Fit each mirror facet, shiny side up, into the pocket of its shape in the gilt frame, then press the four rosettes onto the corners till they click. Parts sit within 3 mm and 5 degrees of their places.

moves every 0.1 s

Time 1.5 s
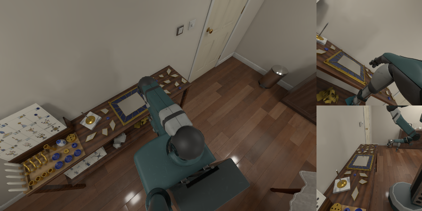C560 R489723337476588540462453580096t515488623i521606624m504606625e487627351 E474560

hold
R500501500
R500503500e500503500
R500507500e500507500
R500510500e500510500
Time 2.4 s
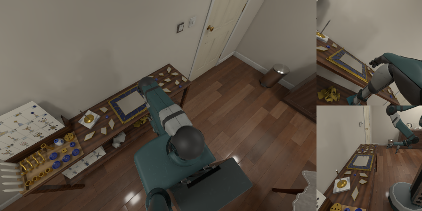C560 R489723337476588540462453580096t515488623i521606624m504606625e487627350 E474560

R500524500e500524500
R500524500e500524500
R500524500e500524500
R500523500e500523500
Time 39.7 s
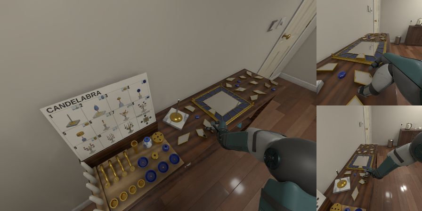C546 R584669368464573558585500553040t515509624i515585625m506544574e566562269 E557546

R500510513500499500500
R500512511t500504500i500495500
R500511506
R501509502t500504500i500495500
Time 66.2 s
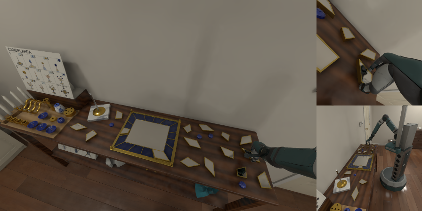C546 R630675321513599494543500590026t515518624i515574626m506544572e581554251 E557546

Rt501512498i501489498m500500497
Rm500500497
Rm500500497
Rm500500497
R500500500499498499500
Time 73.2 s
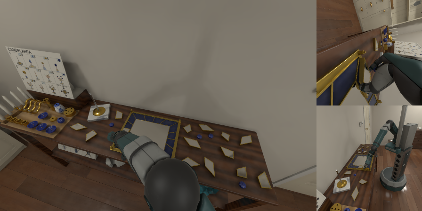C546 R444670346517583552403505525026t514518625i515574626m506545563e506568261 E557546

R501503501500500500500
R499502499
R498501497
R498501497
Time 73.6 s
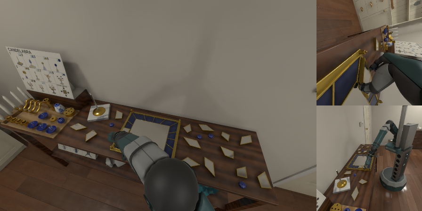C546 R444671346517583552403505525026t515518624i515574625m506545563e506568261 E557546

R498501497
R498501497500499500500
R498500498
hold
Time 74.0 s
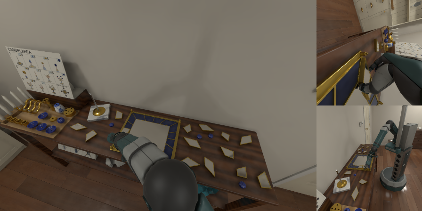C546 R443672345517583552403505524027t515517624i515573625m506545563e505568261 E557546

R500500501t500509499i501492499
R500500501500500500500t500503500i500497500
Rt500499500i500501500
R500499500t500497500i500503500
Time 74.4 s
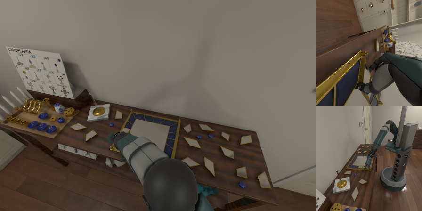C546 R443672346517583552403505524028t515516625i515573626m506545563e505568261 E557546

Rt500495500i500505500
Rt500494500i500508500m500499505
Rt500497500i500506500m500500506
Rt500500499m500500506
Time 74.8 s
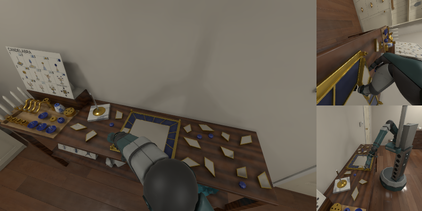C546 R443672346517583552403505524036t515511625i515580626m506544565e505568261 E557546

Rt500501500m500500506
Rt500501500m500499505
hold
Rm500500502
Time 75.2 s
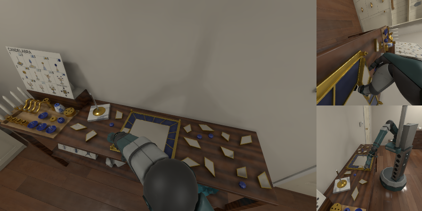C546 R443672346517583552403505524036t515512624i515582626m506543573e505568261 E557546

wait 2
R500496500
R500491499t500498500i500503500
R500484497501499500500
R499481493502498500500
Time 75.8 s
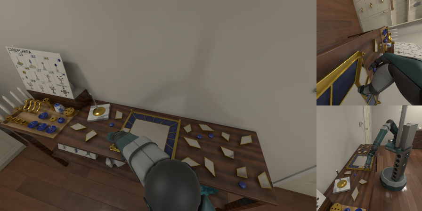C546 R443668345517583553403505524038t515511624i515584626m506544574e506566259 E557546

R497482486505496501500
R496486480507494502500
R496493479507494501500
R496499482506495501500
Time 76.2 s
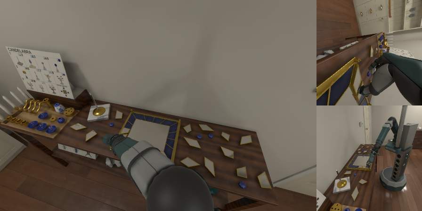C546 R442662338511578561401501517039t515510624i515584626m506544574e508560254 E557546

R498503489504497501500
R499504495502498500500
hold
hold
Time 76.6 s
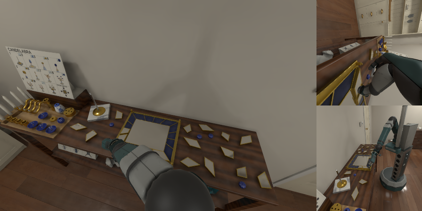C546 R441663335509576565401500513039t515510624i515584626m506544574e507559253 E557546

hold
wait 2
B500500498
B500500490
B500500479
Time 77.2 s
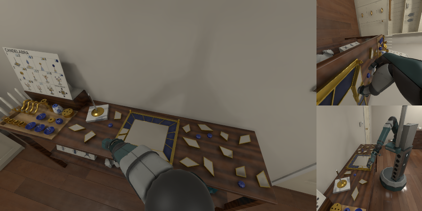C546 R441663335509576565401500513039t515510624i515584626m506544574e507559253 E557546

R501500500 B500500468
R501500500 B500500458
B500500449
R501500500 B500500441
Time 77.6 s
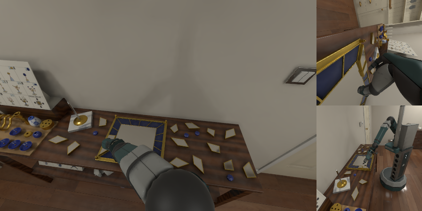C546 R441663335509576565401500513039t515510624i515584626m506544574e506559252 E557546

B500500434
B500500428
B500500424
R501500501 B500500421
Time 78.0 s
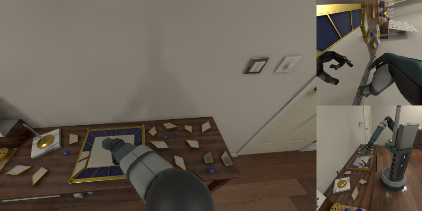C546 R441663335509576565401500514039t515510624i515584626m506544574e507559253 E557546

B500500420
B500500420
B500500422
B500500426
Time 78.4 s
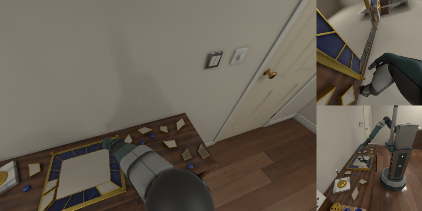C546 R441663336509576565401500514039t515510624i515584626m506544574e506560252 E557546

B500500430
B500500437
R500499499 B500500444
B500500453
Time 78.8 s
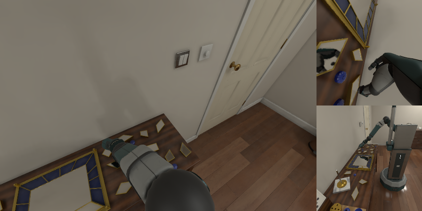C546 R441663335509576565401500514039t515510624i515584626m506544574e506559252 E557546

B500500462
R500500500 B500500472
R499500500 B500500483
R499500499
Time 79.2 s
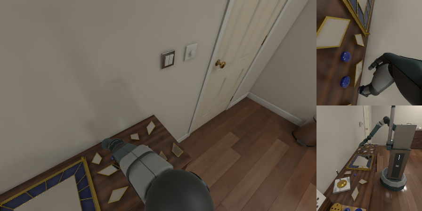C546 R441663335509576565401500513039t515510624i515584626m506544574e507560253 E557546

hold
hold
hold
hold
B505500500
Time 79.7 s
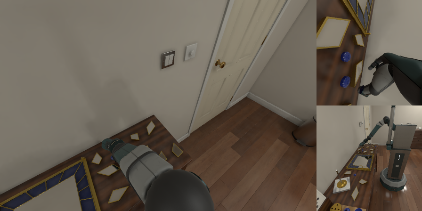C546 R441663335509576565401500513039t515510624i515584626m506544574e507559253 E557546

B514500500
B524500500
B532500501
B540500502
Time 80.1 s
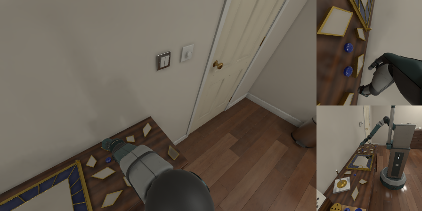C546 R441663335509576565401500513039t515510624i515584626m506544574e507559253 E557546

B548500502
B555500502
B560500502
B564500503
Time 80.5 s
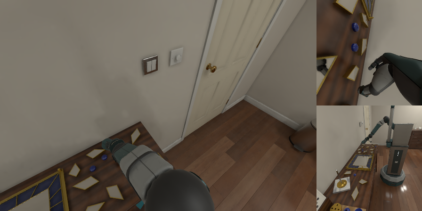C546 R441663335509576565401500513039t515510624i515584626m506544574e510559255 E557546

B567500503
B570500503
B570500503
B569500503
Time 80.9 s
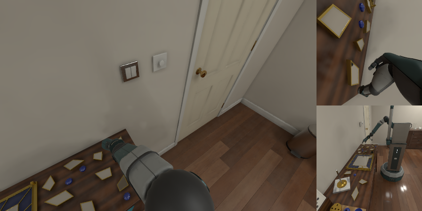C546 R441663335509576565401500513039t515510624i515584626m506544574e510559255 E557546

B567500503
B564500503
B560500503
B554500502
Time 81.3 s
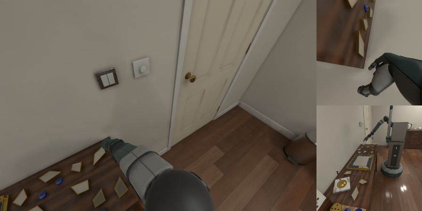C546 R441663335509576565401500513039t515510624i515584626m506544574e509560254 E557546

B548500502
B540500501
B531500501
B522500501
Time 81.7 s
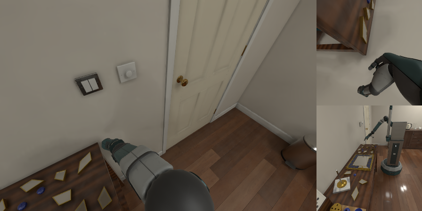C546 R441663335509576564401500513039t515510624i515584626m506544574e507560252 E557546

R499500499 B514500501
B505500502
B500500510
B499500525
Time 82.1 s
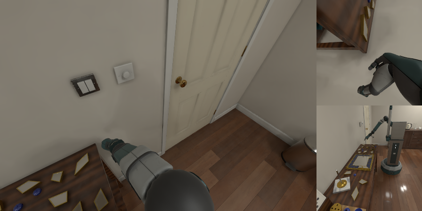C546 R441663335509576565401500513039t515510624i515584626m506544574e507559253 E557546

B500500542
R500500500 B500500555
R499500499 B500500563
R499499499 B500500569
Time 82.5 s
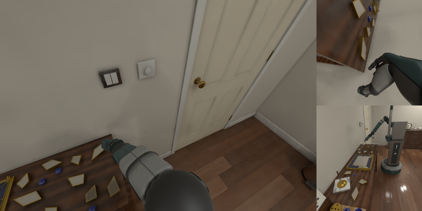C546 R440663335509576564401500513039t515510624i515584626m506544574e507560253 E557546

R500499499 B500500570
B500500566
R500500500 B500500557
B500500545
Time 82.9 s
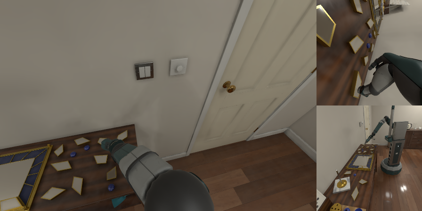C546 R440663335509576565401500513039t515510624i515584626m506544574e507559253 E557546

B500500530
R501500500 B500500514
R502500501
hold
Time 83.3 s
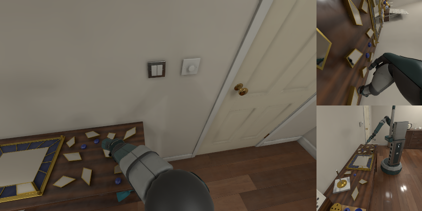C546 R441663335509576565401500513039t515510624i515584626m506544574e507559253 E557546

hold
hold
R495501505
R489502512
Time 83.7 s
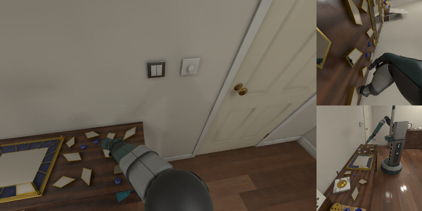C546 R441663336509576565401500513039t515510624i515584626m506544574e507560253 E557546

R480504521
R472506528
R472509528
R476510523500500500500
